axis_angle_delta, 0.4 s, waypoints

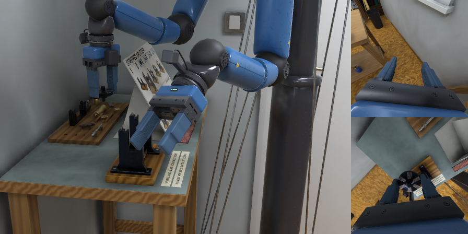R 501 100 216, 0 0 -100, -75 -66 0, 56. L 432 532 231, 61 55 -57, 55 -81 -18, 66. Base. Camera 532 1212 514, -19 -93 -32, -98 20 1

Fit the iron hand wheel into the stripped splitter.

right position: -3.6 2.6 -0.3; rotation: 0.00 0.00 1.00 36.9; gripper: 4.7
left position: -0.1 0.0 0.0
base: 0.0 0.0 0.0
